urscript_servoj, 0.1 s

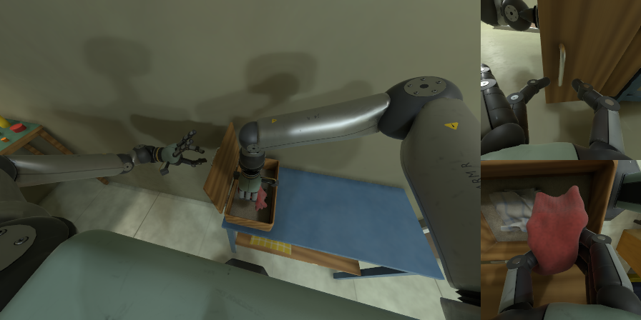R joints 100 0 -113 102 -66 5 8, 419 54 145, 0 -1 -100, -100 -5 0, 14, tips 0 -20 145, 23 10 146, 0 12 147, -23 9 147. L joints 66 76 -111 94 28 62 72, 482 261 245, 19 -98 1, 0 -1 -100, 34, tips 0 27 145, 23 -103 129, 0 -25 146, -23 -102 129. Torso joints 787. Base. Camera 128 21 727, 60 14 -79, 23 -97 0
servoj([1.7443, 0.0007, -1.9724, 1.7726, -1.1480, 0.0902, 0.1329]) # right
rq_move(227) # right
set_thumb([0.000, -0.020, 0.145]) # right
set_index([0.023, 0.010, 0.146]) # right
set_middle([0.000, 0.012, 0.147]) # right
set_ring([-0.023, 0.009, 0.147]) # right
servoj([1.1521, 1.3212, -1.9425, 1.6406, 0.4941, 1.0824, 1.2560]) # left
rq_move(186) # left
set_thumb([0.000, 0.027, 0.145]) # left
set_index([0.023, -0.103, 0.129]) # left
set_middle([0.000, -0.025, 0.146]) # left
set_ring([-0.023, -0.102, 0.129]) # left
set_torso([0.787])
set_base([0.000, 0.000, 0.0000])

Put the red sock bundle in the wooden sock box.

servoj([1.6823, -0.0194, -2.0151, 1.7295, -1.1139, 0.0362, 0.1109]) # right
rq_move(231) # right
set_thumb([0.000, -0.019, 0.145]) # right
set_middle([0.000, 0.011, 0.146]) # right
set_index([0.023, -0.102, 0.129]) # left
set_base([0.000, 0.000, 0.0003])
